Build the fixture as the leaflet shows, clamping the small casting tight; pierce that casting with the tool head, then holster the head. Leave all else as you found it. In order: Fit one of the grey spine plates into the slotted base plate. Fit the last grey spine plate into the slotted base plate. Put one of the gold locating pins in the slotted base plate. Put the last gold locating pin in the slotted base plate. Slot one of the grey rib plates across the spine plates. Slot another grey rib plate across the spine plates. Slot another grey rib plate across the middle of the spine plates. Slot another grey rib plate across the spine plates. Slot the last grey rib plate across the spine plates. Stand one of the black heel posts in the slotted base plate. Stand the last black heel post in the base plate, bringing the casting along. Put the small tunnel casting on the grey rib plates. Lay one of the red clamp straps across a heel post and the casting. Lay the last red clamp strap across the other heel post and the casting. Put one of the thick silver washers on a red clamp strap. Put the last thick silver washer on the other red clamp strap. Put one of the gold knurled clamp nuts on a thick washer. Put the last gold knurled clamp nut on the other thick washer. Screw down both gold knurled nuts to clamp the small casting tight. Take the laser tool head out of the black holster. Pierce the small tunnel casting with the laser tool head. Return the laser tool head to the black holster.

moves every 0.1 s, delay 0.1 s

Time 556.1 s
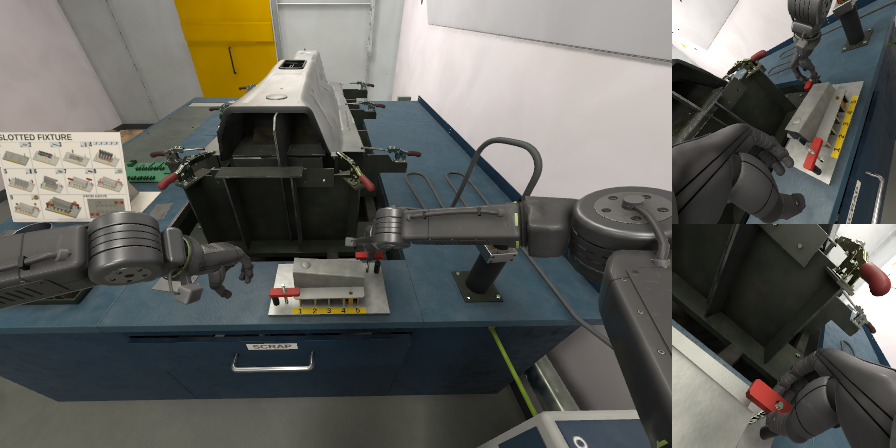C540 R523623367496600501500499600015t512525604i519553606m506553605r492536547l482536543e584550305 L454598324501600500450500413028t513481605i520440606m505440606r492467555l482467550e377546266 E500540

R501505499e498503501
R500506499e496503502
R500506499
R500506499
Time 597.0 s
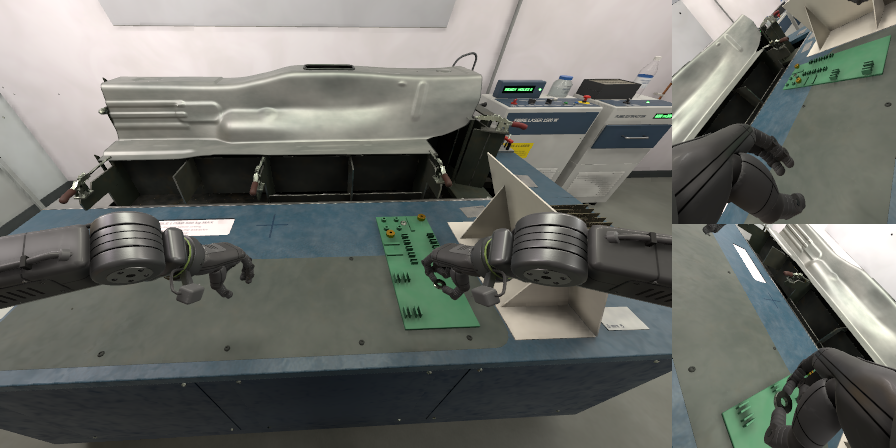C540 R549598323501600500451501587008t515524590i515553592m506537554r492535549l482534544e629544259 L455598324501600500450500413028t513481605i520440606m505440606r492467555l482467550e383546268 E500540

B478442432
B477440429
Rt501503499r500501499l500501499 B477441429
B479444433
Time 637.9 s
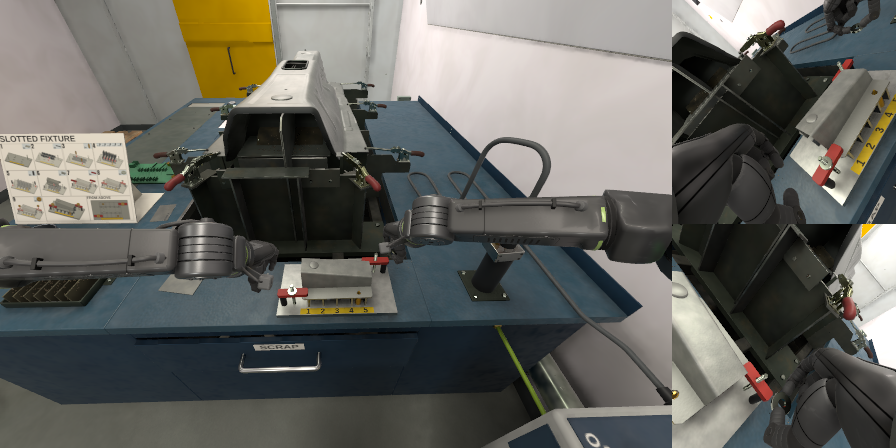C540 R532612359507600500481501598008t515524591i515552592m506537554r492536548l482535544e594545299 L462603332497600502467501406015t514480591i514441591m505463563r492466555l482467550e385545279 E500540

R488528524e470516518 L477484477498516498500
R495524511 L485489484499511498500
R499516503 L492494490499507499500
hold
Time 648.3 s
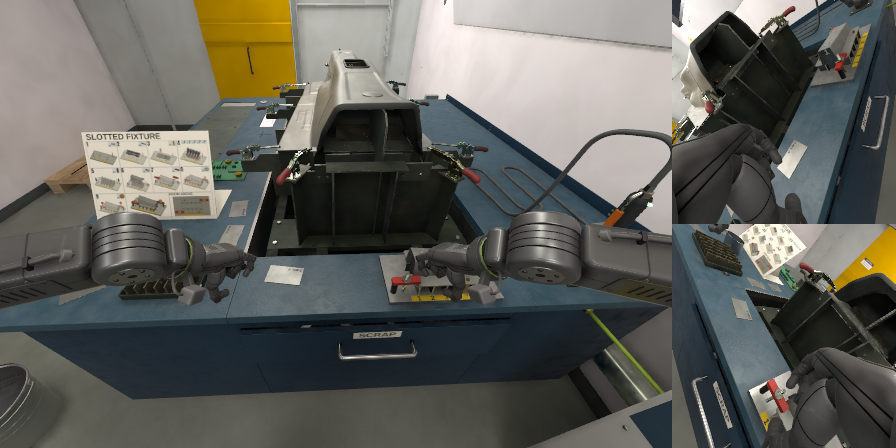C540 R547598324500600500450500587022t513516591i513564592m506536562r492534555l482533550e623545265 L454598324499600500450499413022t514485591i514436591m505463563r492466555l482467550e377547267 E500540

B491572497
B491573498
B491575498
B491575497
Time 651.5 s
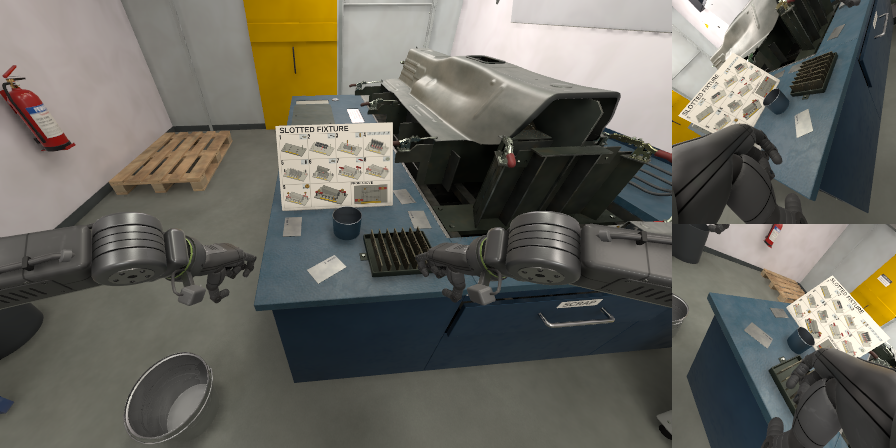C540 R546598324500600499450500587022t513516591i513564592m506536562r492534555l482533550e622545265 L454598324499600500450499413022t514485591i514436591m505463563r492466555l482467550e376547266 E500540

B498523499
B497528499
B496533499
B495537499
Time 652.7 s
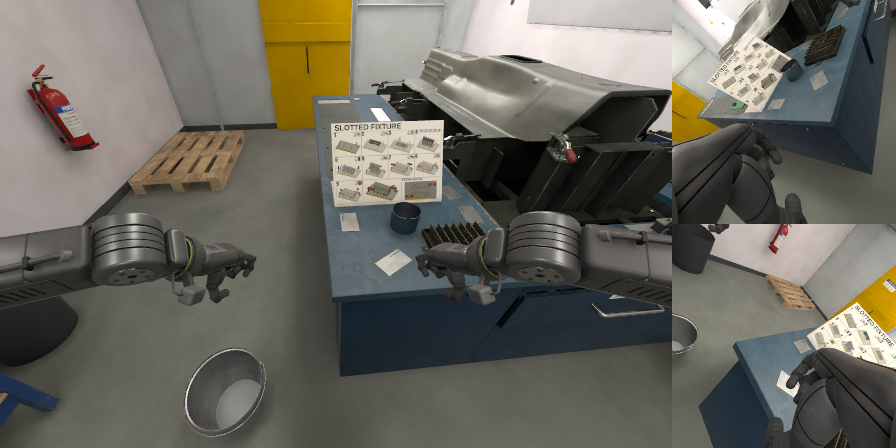C540 R547598324500600500450500587022t513516591i513564592m506536562r492534555l482533550e623545265 L454598324499600500450499413022t514485591i514436591m505463563r492466555l482467550e377547267 E500540

B492568498
B492570498
B492572498
B491573498
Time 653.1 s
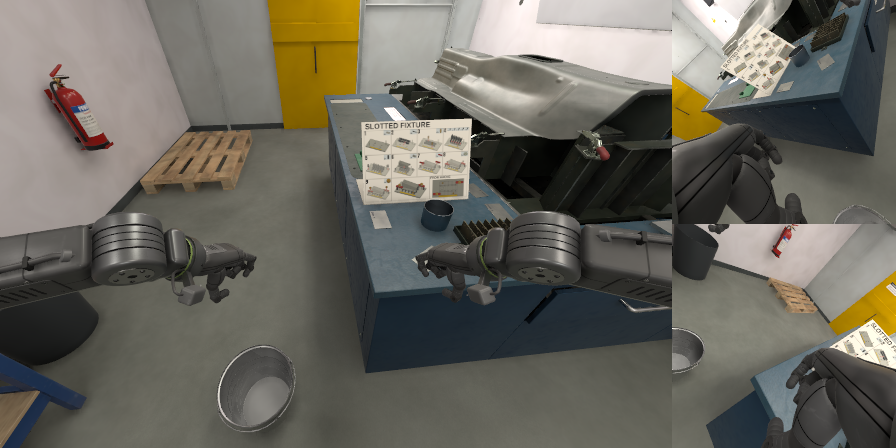C540 R547598324500600500450500587022t513516591i513564592m506536562r492534555l482533550e623545265 L454598324499600500450499413022t514485591i514436591m505463563r492466555l482467550e377547267 E500540

B491574497
B491574497
B491575498
B491575498
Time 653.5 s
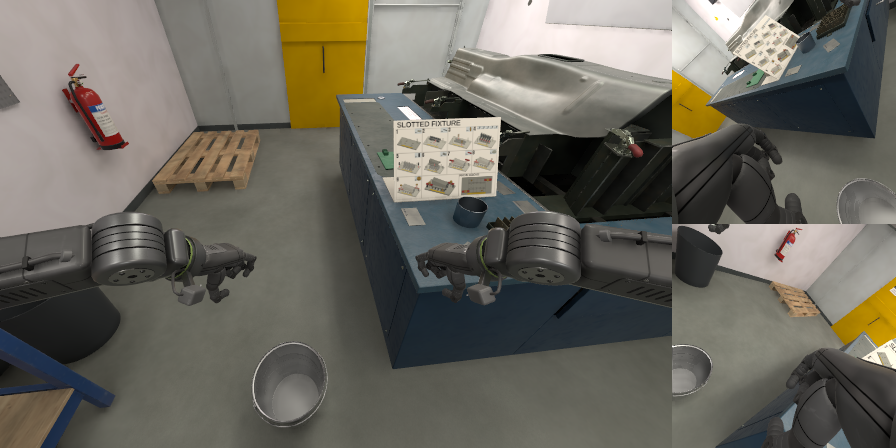C540 R547598324500600500450500587022t513516591i513564592m506536562r492534555l482533550e623545265 L454598324499600500450499413022t514485591i514436591m505463563r492466555l482467550e377547267 E500540

B491575498
B491574498
B491573498
B492572497
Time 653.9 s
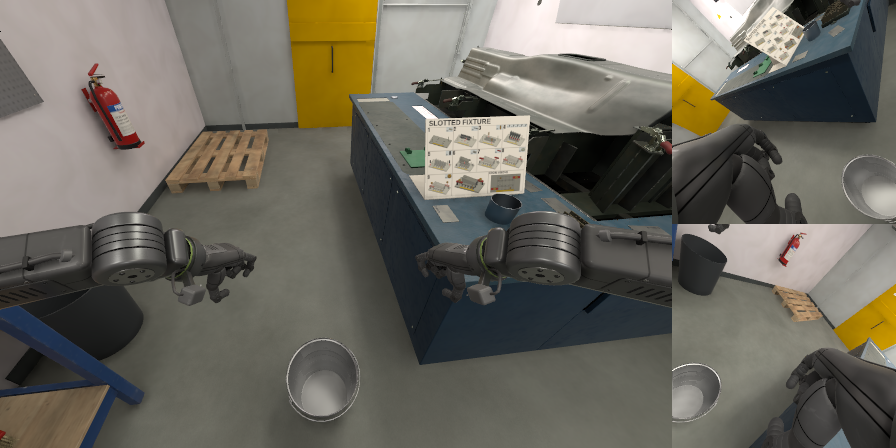C540 R547598324500600499450500587022t513516591i513564592m506536562r492534555l482533550e623545265 L454598324499600500450500413022t514485591i514436591m505463563r492466555l482467550e378547267 E500540

B492570497
B492568498
B492566499
B493564498
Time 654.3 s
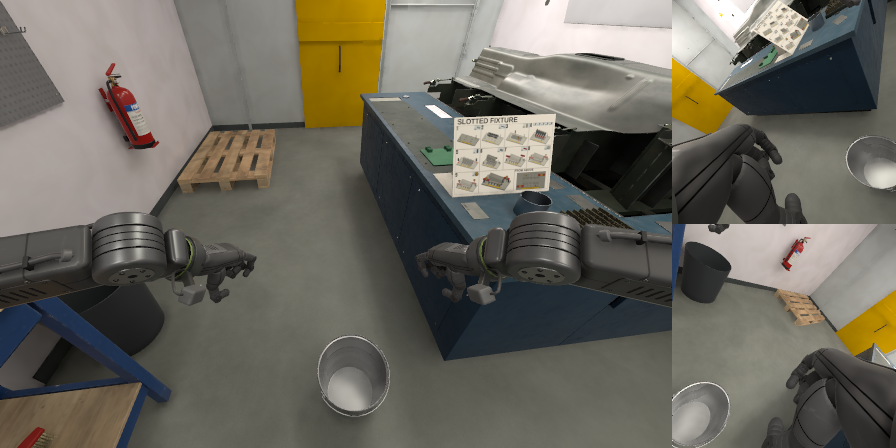C540 R547598324500600499450500587022t513516591i513564592m506536562r492534555l482533550e623545265 L454598324499600500450500413022t514485591i514436591m505463563r492466555l482467550e378547267 E500540

B493561498
B493557498
B493554498
B494551498
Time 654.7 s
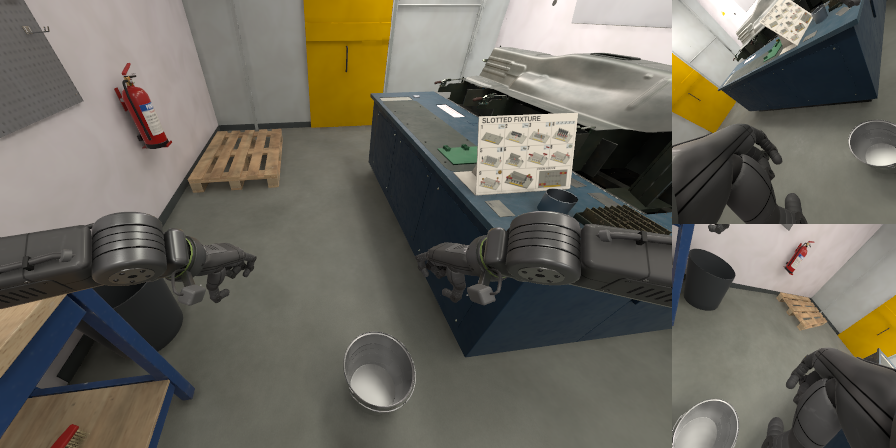C540 R547598324500600499450500587022t513516591i513564592m506536562r492534555l482533550e623545265 L454598324499600500450500413022t514485591i514436591m505463563r492466555l482467550e378547267 E500540

B494547499
B495542499
B496538499
B496534499
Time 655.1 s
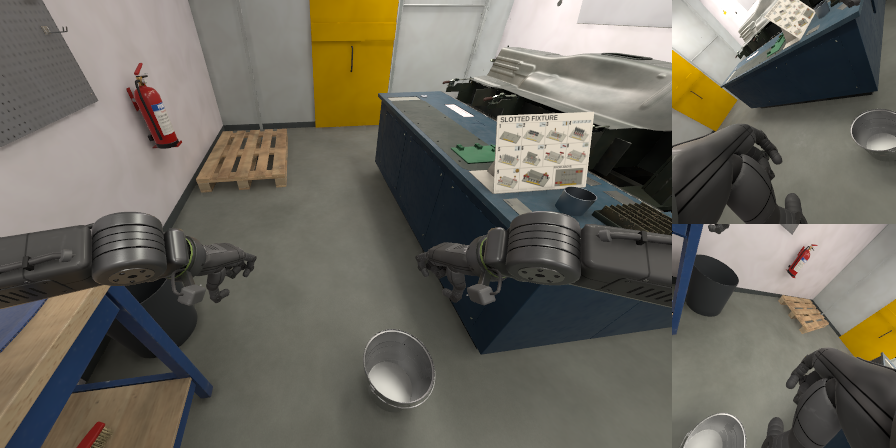C540 R547598324500600500450500587022t513516591i513564592m506536562r492534555l482533550e623545265 L454598324499600500450500413022t514485591i514436591m505463563r492466555l482467550e378547267 E500540

B496529499
B497524499
B498520499
B498515500
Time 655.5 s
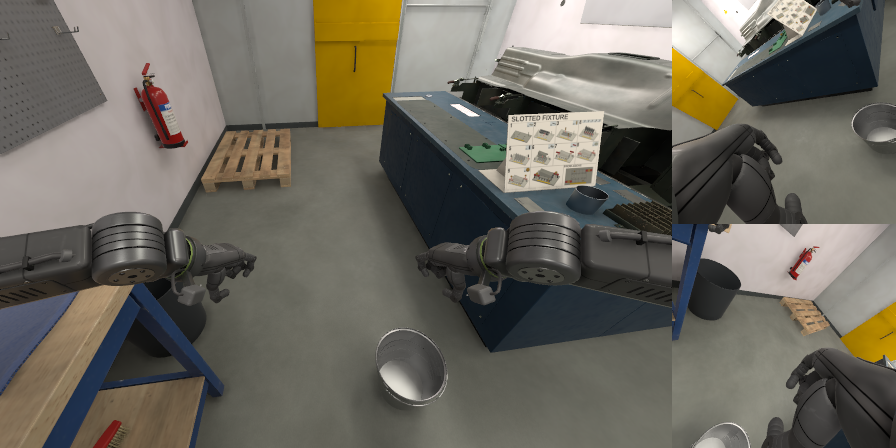C540 R547598324500600500450500587022t513516591i513564592m506536562r492534555l482533550e624545266 L454598324499600500450500413022t514485591i514436591m505463563r492466555l482467550e379547267 E500540

B499510500
hold
hold
hold
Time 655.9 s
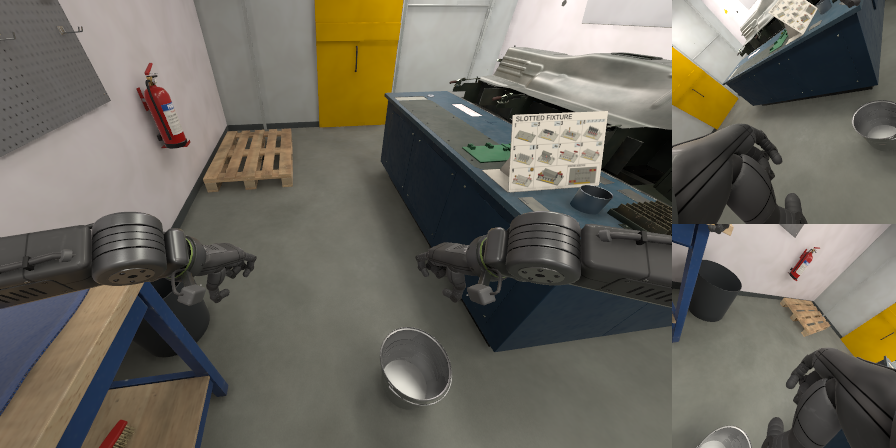C540 R547598324500600499450500587022t513516591i513564592m506536562r492534555l482533550e623545265 L454598324499600500450500413022t514485591i514436591m505463563r492466555l482467550e378547267 E500540

hold
hold
hold
hold
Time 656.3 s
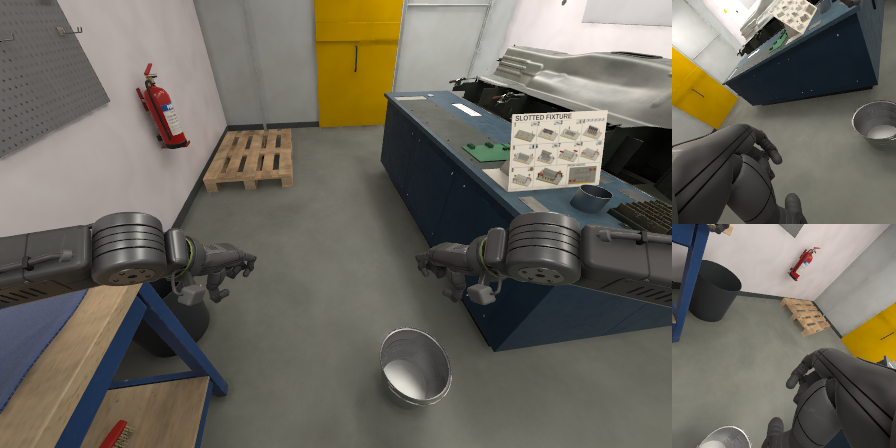C540 R547598324500600500450500587022t513516591i513564592m506536562r492534555l482533550e623545265 L454598324499600500450500413022t514485591i514436591m505463563r492466555l482467550e378547267 E500540

B503502498
B508505496
B513508493
B518510490
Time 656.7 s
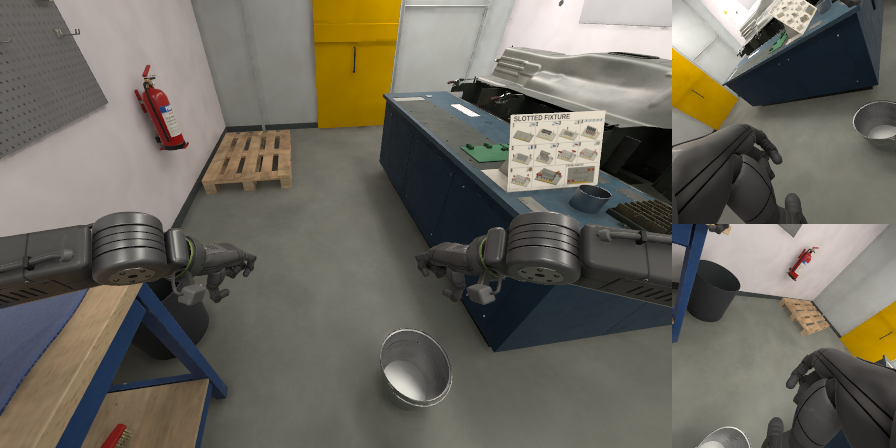C540 R547598324500600500450500587022t513516591i513564592m506536562r492534555l482533550e622546266 L454598325499600500450500413022t514485591i514436591m505463563r492466555l482467550e377547268 E500540

B523513488
B527516486
B531519483
B536521480
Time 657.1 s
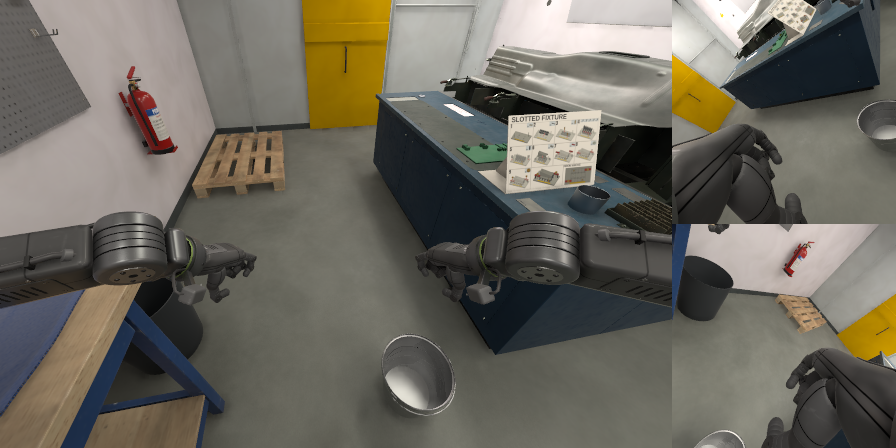C540 R547598324500600500450500587022t513516591i513564592m506536562r492534555l482533550e623545266 L454598325499600500450499413022t514485591i514436591m505463563r492466555l482467550e377547267 E500540

B540523478
B544525477
B547528475
B551530472
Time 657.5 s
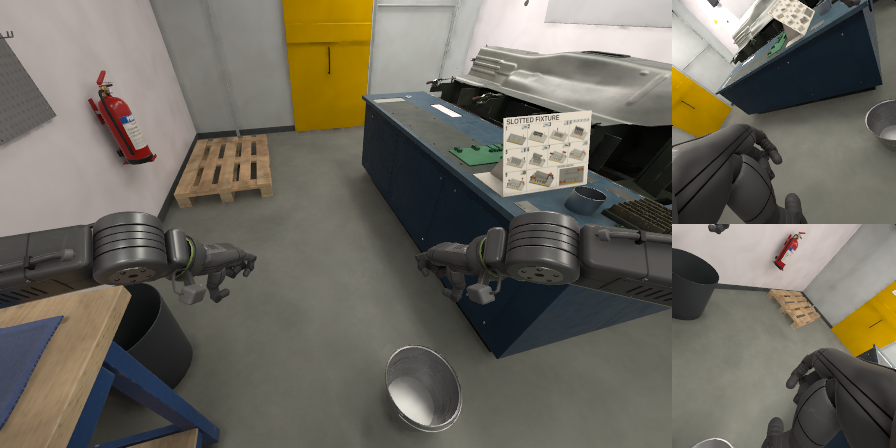C540 R547598324500600500450500587022t513516591i513564592m506536562r492534555l482533550e623545266 L454598325499600500450499413022t514485591i514436591m505463563r492466555l482467550e377547267 E500540

B554531471
B556532470
B559533468
B561534467
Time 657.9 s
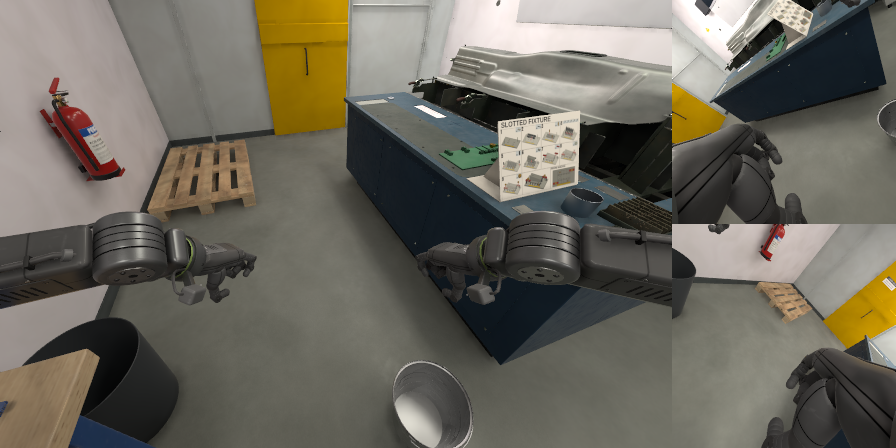C540 R547598324500600500450500587022t513516591i513564592m506536562r492534555l482533550e623545266 L454598325499600500450500413022t514485591i514436591m505463563r492466555l482467550e378547267 E500540

B562535467
B563536466
B565537465
B565537465
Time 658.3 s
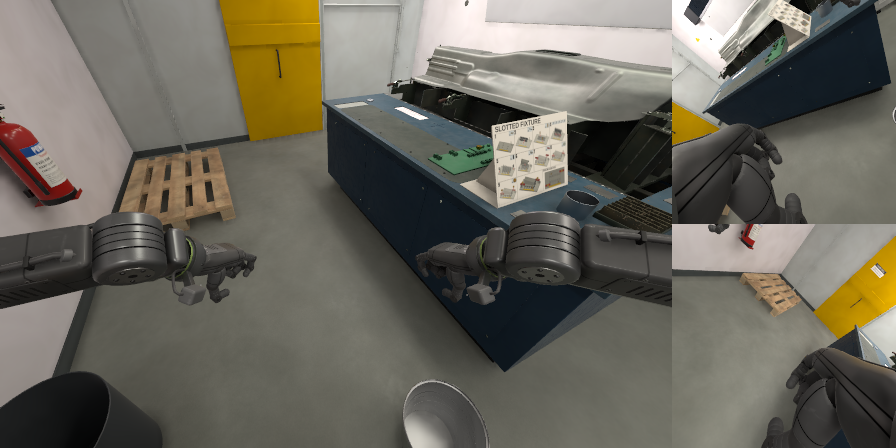C540 R547598324500600500450500587022t513516591i513564592m506536562r492534555l482533550e624546264 L454598325499600500450500413022t514485591i514436591m505463563r492466555l482467550e379547262 E500540

B565537465
B565537465
B564536466
B563536466
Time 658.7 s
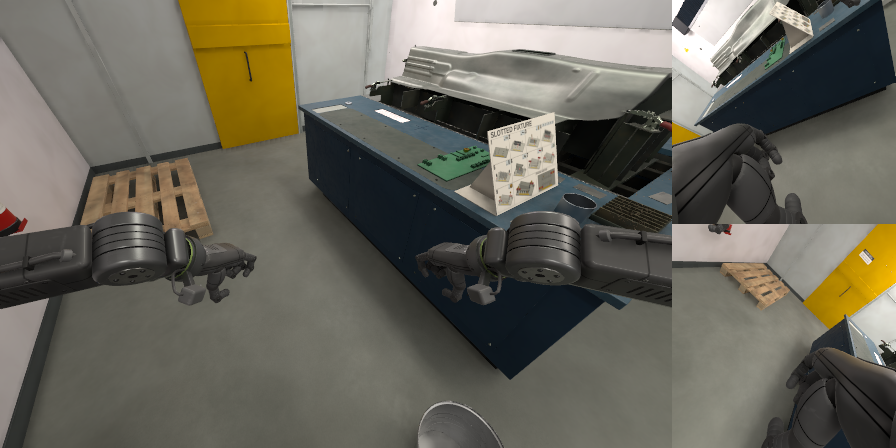C540 R547598324500600499450500587022t513516591i513564592m506536562r492534555l482533550e623545265 L454598324499600500450499413022t514485591i514436591m505463563r492466555l482467550e378547267 E500540

B562535467
B560534468
B557532469
B554531470
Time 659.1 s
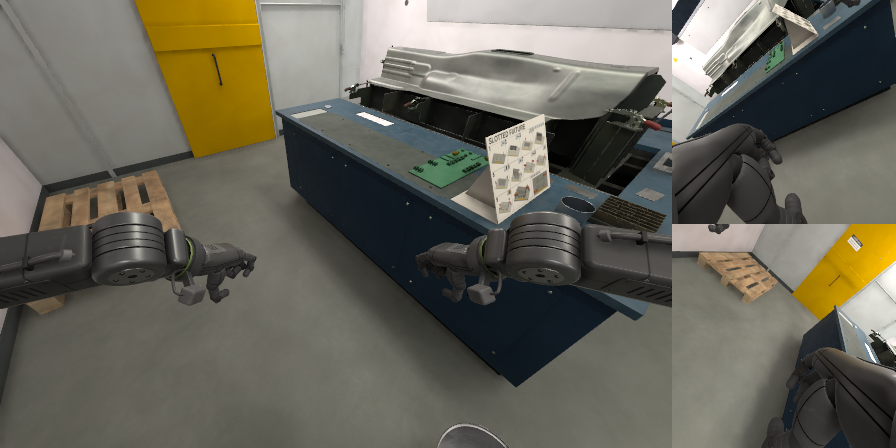C540 R547598324500600499450501587022t513516591i513564592m506536562r492534555l482533550e623545265 L454598324499600500450499413022t514485591i514436591m505463563r492466555l482467550e378546266 E500540

B552530472
B549528474
B545526476
B541524478
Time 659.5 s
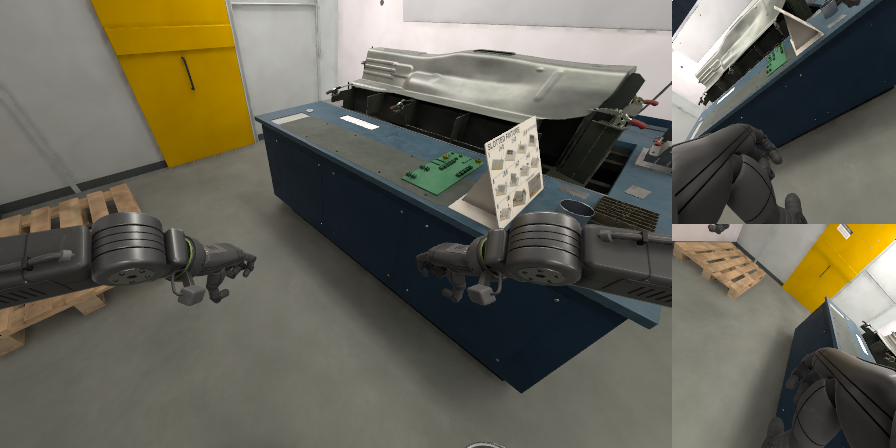C540 R547598324500600499450501587022t513516591i513564592m506536562r492534555l482533550e623545265 L454598324499600500450499413022t514485591i514436591m505463563r492466555l482467550e378546266 E500540

B537522480
B533519482
B529517485
B524514487
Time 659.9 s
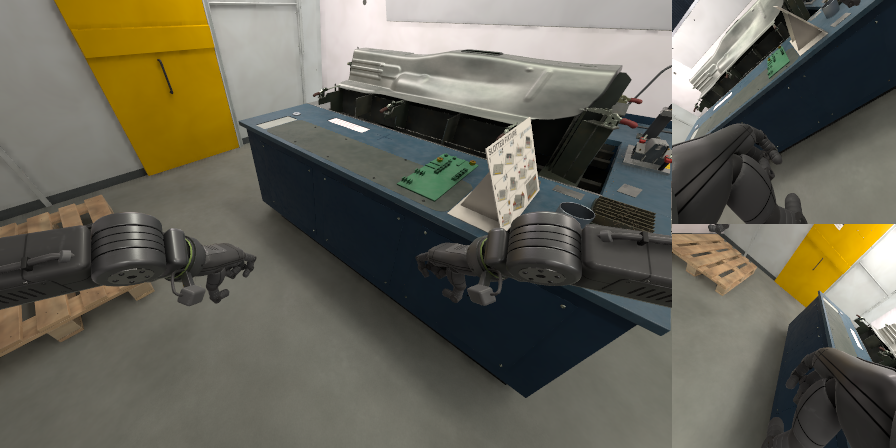C540 R547598324500600499450500587022t513516591i513564592m506536562r492534555l482533550e623545265 L454598324499600500450499413022t514485591i514436591m505463563r492466555l482467550e378547266 E500540

B519512489
B514509492
B509506495
B505502498
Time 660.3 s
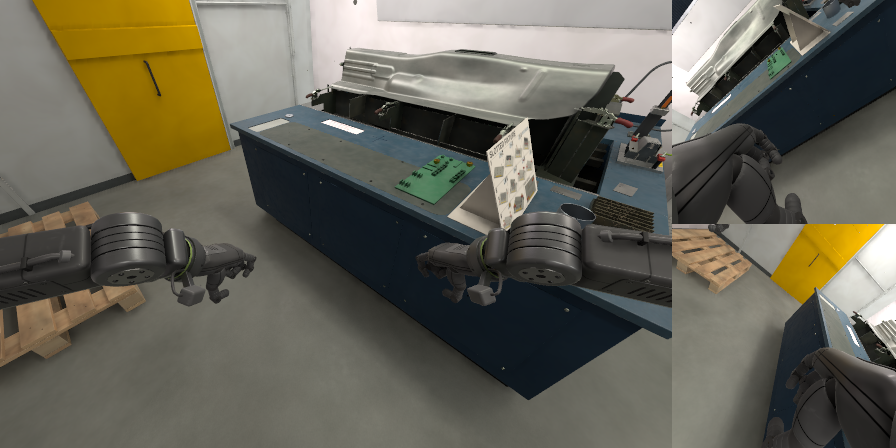C540 R547598323500600499450501587022t513516591i513564592m506536562r492534555l482533550e623545264 L454598324499600500450499413022t514485591i514436591m505463563r492466555l482467550e378547266 E500540

B503501499
B505503497
B510506494
B515509492
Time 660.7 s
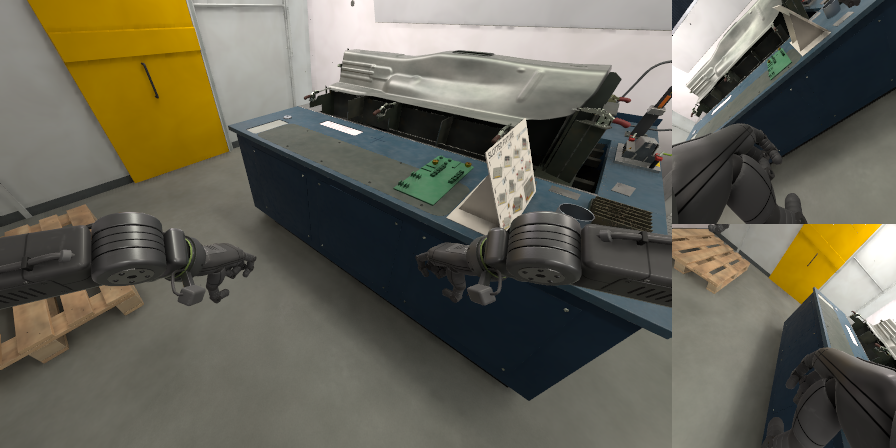C540 R546598324500600500450500587022t513516591i513564592m506536562r492534555l482533550e622546266 L454598325499600500450500413022t514485591i514436591m505463563r492466555l482467550e377547268 E500540

B520512490
B525515487
B530517484
B534520482
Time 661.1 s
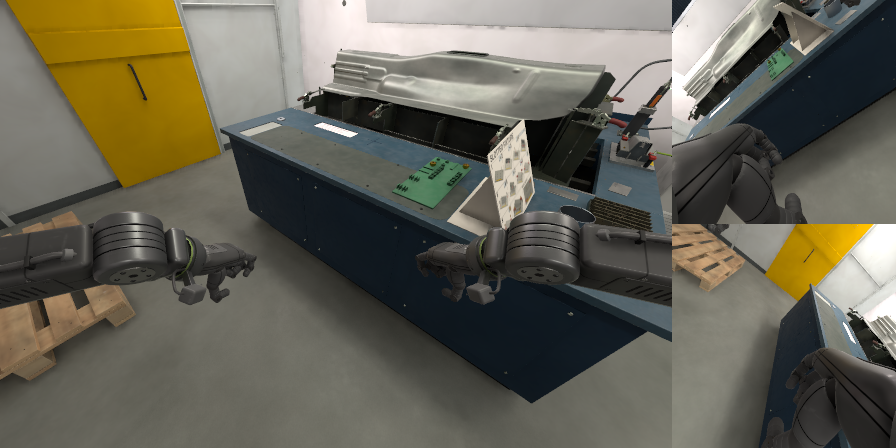C540 R547598324500600500450500587022t513516591i513564592m506536562r492534555l482533550e623546266 L454598325499600500450500413022t514485591i514436591m505463563r492466555l482467550e378547267 E500540

B538522480
B542524478
B546526476
B550528474
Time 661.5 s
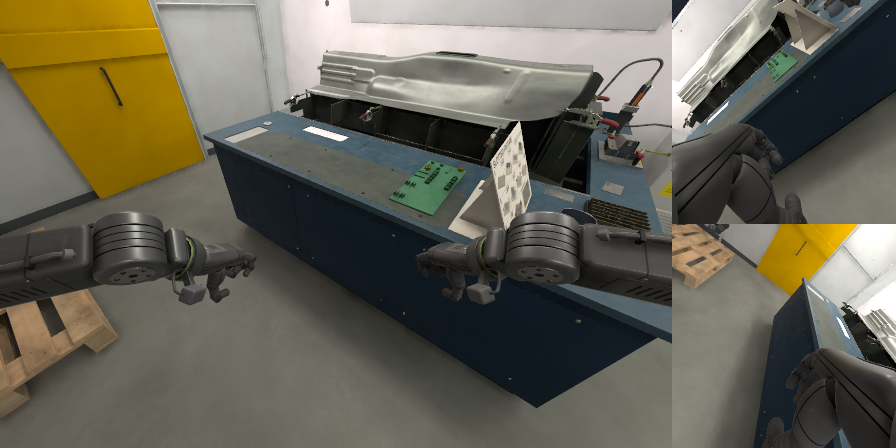C540 R547598324500600500450500587022t513516591i513564592m506536562r492534555l482533550e623546266 L454598325499600500450500413022t514485591i514436591m505463563r492466555l482467550e378547267 E500540

B553530472
B555532471
B558533470
B560534469
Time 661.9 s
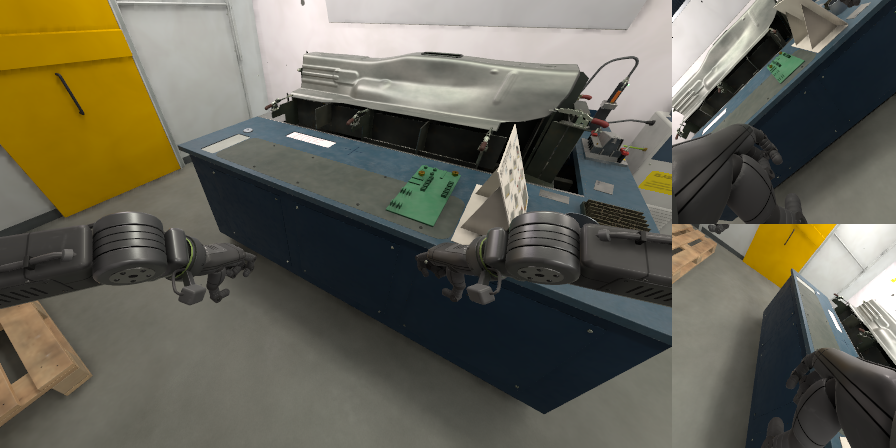C540 R547598324500600500450500587022t513516591i513564592m506536562r492534555l482533550e623546266 L454598325499600500450500413022t514485591i514436591m505463563r492466555l482467550e378547267 E500540

B562534468
B563535467
B565536466
B565537466
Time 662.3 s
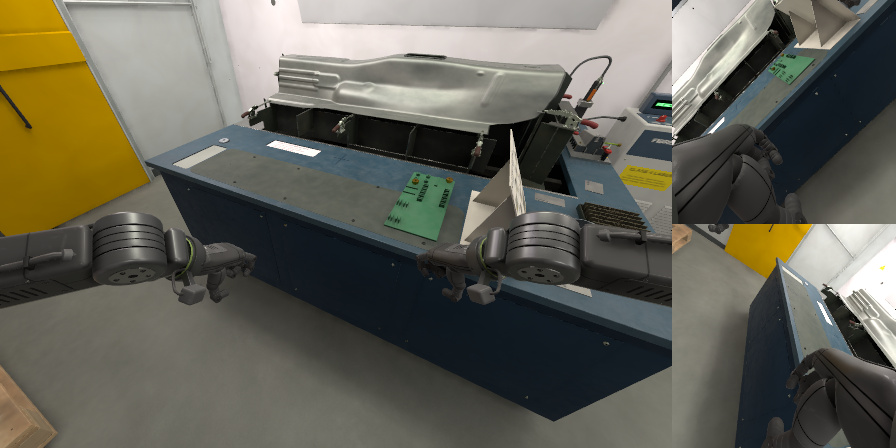C540 R547598324500600500450500587022t513516591i513564592m506536562r492534555l482533550e623546265 L454598325499600500450499413022t514485591i514436591m505463563r492466555l482467550e378547267 E500540

B565536466
B565536466
B565536466
B564536466
